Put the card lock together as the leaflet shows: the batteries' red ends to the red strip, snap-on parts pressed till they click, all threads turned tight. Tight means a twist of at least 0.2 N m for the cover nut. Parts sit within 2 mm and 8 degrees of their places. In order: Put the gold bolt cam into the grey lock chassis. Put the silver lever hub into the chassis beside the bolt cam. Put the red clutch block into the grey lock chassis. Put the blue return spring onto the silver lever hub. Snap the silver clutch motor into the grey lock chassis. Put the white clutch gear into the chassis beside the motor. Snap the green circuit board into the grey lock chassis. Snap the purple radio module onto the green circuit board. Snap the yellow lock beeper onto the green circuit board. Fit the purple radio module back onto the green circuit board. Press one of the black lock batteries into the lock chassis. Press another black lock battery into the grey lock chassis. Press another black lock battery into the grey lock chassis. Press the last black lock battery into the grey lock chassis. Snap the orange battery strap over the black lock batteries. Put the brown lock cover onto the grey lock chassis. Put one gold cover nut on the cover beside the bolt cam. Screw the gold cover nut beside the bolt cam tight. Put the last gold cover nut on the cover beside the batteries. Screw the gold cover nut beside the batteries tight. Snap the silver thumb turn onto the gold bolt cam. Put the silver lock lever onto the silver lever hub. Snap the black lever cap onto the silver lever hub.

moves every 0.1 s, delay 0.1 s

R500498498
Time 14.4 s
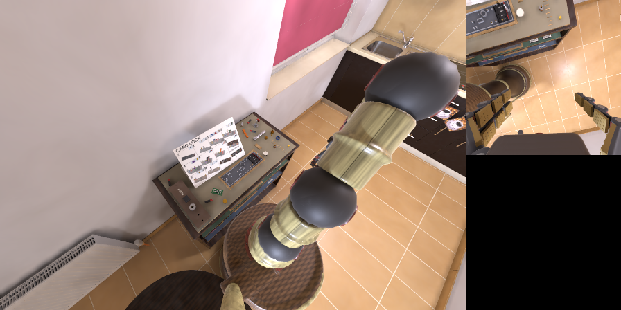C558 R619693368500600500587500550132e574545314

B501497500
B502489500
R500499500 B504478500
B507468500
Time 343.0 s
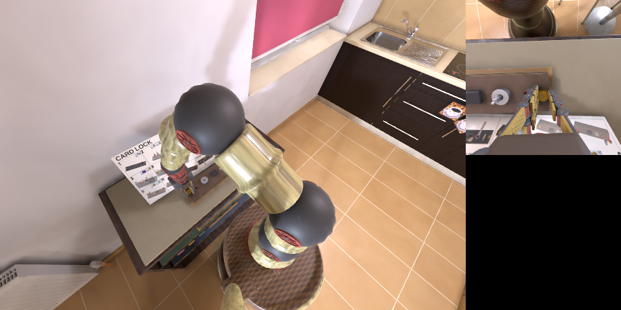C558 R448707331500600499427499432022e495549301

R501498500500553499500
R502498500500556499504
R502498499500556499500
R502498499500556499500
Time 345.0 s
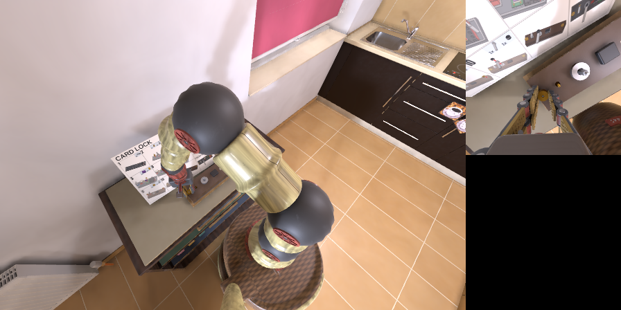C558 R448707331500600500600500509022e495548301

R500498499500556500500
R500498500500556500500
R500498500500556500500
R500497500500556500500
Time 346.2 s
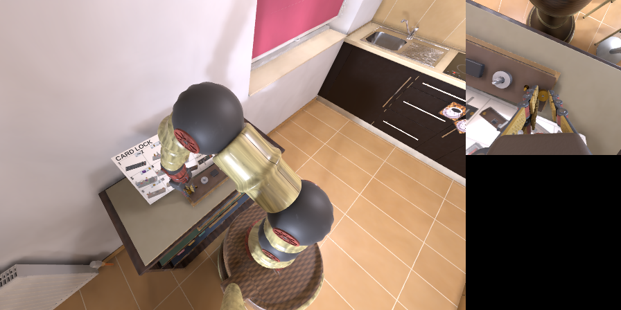C558 R448707331500600500461500408022e495548301

R501497500500500500510
R501497500500500500507
hold
hold
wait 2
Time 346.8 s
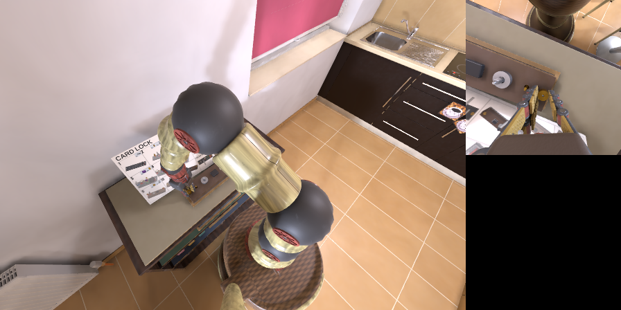C558 R448706331500600500460500408026e495548301

R502499499500497500500
R502499499500478500500
R502499499500458500500
R502499499500447500500
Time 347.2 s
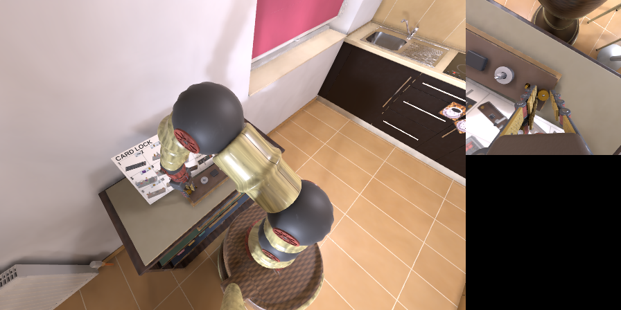C558 R448706331500600500479500402029e495548301

R501499500500445501500
R501498500500444501500
R501498500500444500500
R502498499500444500500
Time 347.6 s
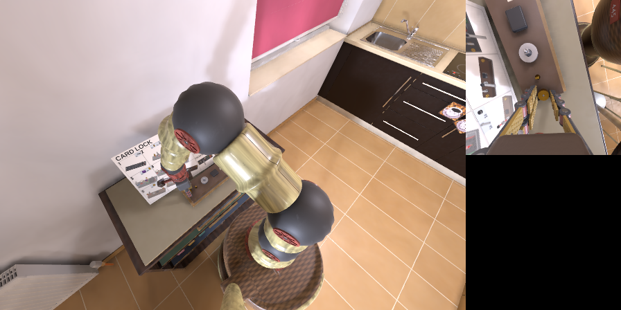C558 R448706331500600500553500415029e495548301

R501499499500444500500
R501498500500444501500
R501498500500444501500
R502498500500444500500
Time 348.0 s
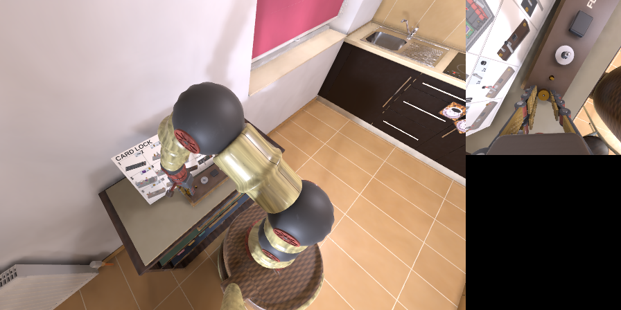C558 R448706331500600500597500478029e495548301

R502499500500444500500
R501499500500444500500
R501499500500444501500
R501498499500444501500
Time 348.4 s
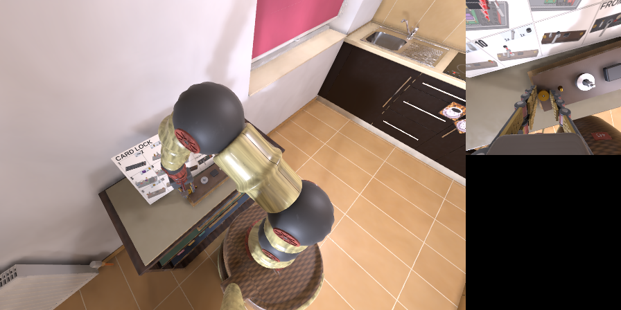C558 R448707331500600499590501544029e495548301

R502498499500445500500
R501498500500445500500
R501499500500444500500
R501499500500444501500
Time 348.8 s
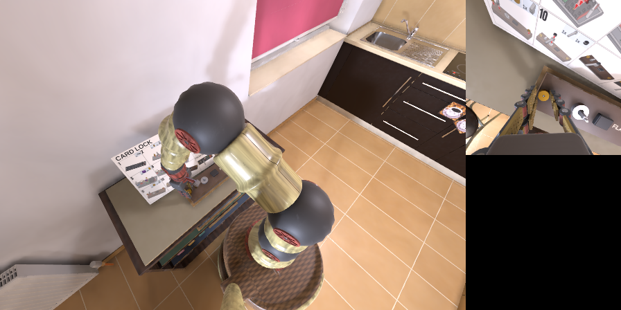C558 R448706331500600499523501597029e495548301

R502498499500444501500
R502498499500444501500
R502498499500444500500
R501499500500444500500
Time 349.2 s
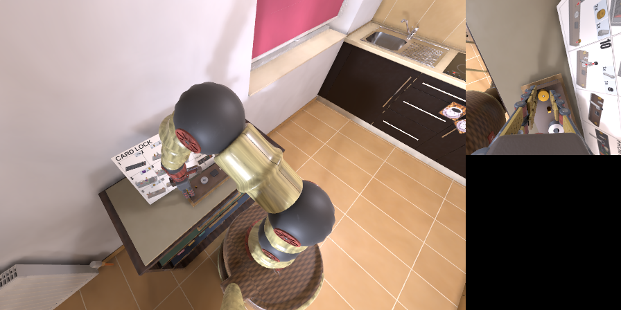C558 R448706331500600499448501585029e495549301

R501499500500444501500
R501499500500444501500
R502498499500444501500
R502498499500444501500
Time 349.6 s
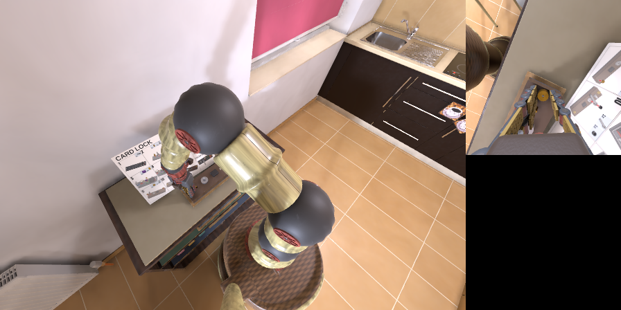C558 R448707331500600499403500523029e495549301

R502498499500445501500
R501498500500445501500
R501498500501448501500
R501499500501466500500
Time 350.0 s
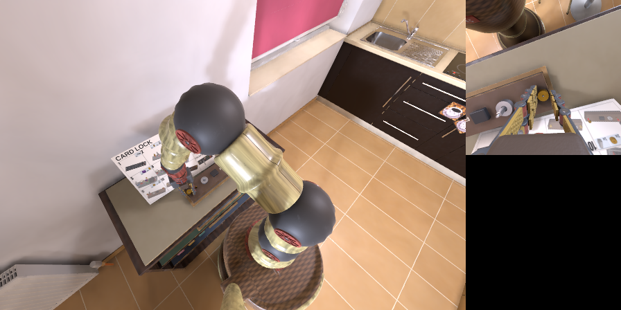C558 R448706331500600499410499457029e495549301

R501499499500486500500
hold
hold
R502498500500500500500
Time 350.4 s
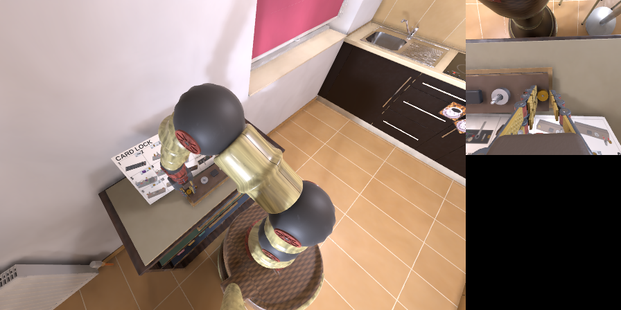C558 R448707331500600499427499432030e495549301

R502498500500500500486
hold
hold
hold
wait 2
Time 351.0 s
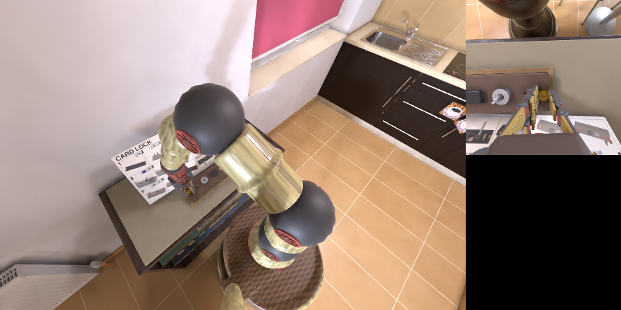C558 R448706331500600499427500432023e495549301

hold
hold
R501498499500512500500
R501498499500532500500
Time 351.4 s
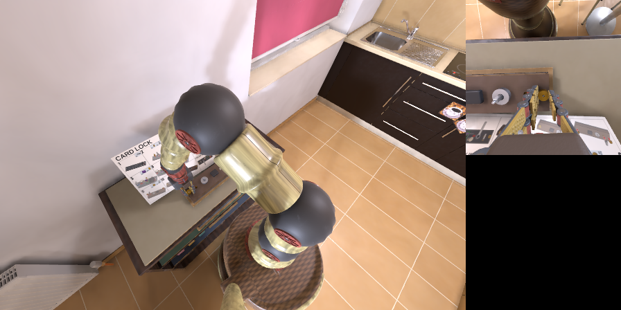C558 R448706331501600499427500432023e495549301

R501498499500549500500
R501498499500555500500
R501498499500556500500
R501498499500556499500
